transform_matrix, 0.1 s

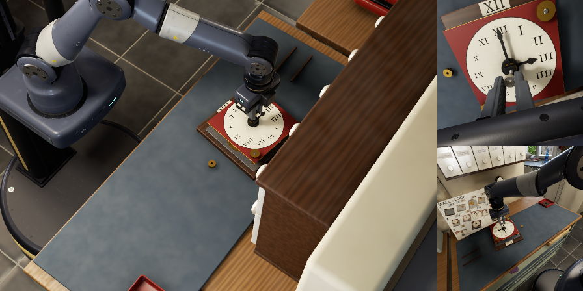R 564 210 125, 0 0 -100, 15 99 0, 15. Base. Camera 991 -560 1478, -28 41 -87, 81 59 1
matrix: -0.989 0.146 0.003 0.564 0.146 0.989 -0.003 0.210 -0.004 -0.002 -1.000 0.125; gripper: 0.015
base: 0.000 0.000 0.000

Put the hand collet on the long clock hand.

matrix: -0.990 0.142 0.004 0.564 0.142 0.990 0.001 0.211 -0.004 0.002 -1.000 0.123; gripper: 0.009
